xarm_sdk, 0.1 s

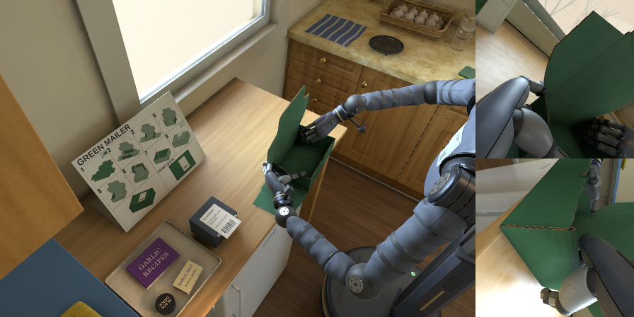R 567 -105 925, 68 1 -73, -2 100 0, 35, tips 16 23 124, 22 73 125, 4 73 125, -13 70 121, -27 71 109. L 555 108 957, 7 -100 -6, -100 -7 0, 96, tips 21 32 113, 21 -108 123, 4 -102 126, -10 -40 66, -23 -39 59. Base. Camera 210 882 1957, 38 -53 -76, -81 -58 0
right.set_servo_cartesian([567.4, -105.2, 925.5, -179.7, 43.1, -178.5])
right.set_gripper_position(313)
right.move_thumb(15.5, 23.0, 124.0)
right.move_index(22.2, 73.3, 124.7)
right.move_middle(3.8, 73.4, 125.2)
right.move_ring(-12.6, 70.2, 121.4)
right.move_little(-27.4, 71.2, 109.1)
left.set_servo_cartesian([555.3, 108.0, 957.4, -176.3, -86.4, -90.0])
left.set_gripper_position(850)
left.move_thumb(21.2, 32.1, 113.3)
left.move_index(21.2, -107.8, 123.4)
left.move_middle(3.7, -102.2, 125.7)
left.move_ring(-9.9, -40.1, 66.0)
left.move_little(-22.6, -38.7, 59.5)
base.move(0.0, 0.0, 0.0)

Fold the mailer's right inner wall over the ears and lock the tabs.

right.set_servo_cartesian([569.6, -103.4, 925.1, -180.0, 41.7, -178.7])
right.set_gripper_position(333)
right.move_thumb(15.1, 22.5, 123.9)
right.move_index(19.4, 78.1, 123.3)
right.move_middle(4.3, 72.1, 124.7)
right.move_ring(-12.5, 71.0, 121.4)
right.move_little(-26.9, 73.2, 109.1)
left.set_servo_cartesian([555.2, 108.6, 947.6, -149.4, -85.3, -116.9])
left.move_thumb(-5.5, 26.5, 112.0)
left.move_index(21.8, -108.9, 122.9)
left.move_middle(3.6, -102.1, 125.7)
left.move_ring(-9.7, -40.2, 66.4)
left.move_little(-22.4, -38.8, 60.0)
